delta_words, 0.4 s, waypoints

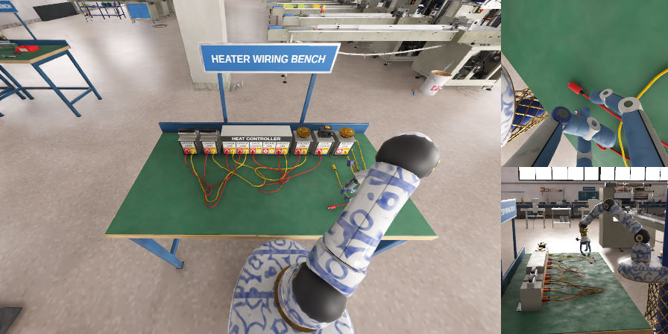R 419 642 399, -46 88 -8, 87 47 15, 26, tips 0 28 102, 15 9 147, -15 9 146. Base. Head 0 49. Camera 712, 0 75 66, 100 0 0

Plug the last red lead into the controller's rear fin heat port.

R left 8 down 20 near 21 tipnear 1 ccw 6 open 1t500501500i500500500m500500500 B500500500 E503501
